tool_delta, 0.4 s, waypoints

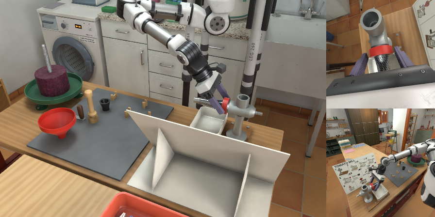R 209 579 836, 58 79 -21, -41 6 -91, 71. Base. Camera 1558, -1 58 81, 100 1 0

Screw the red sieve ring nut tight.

R500502500498500499478 B500500500
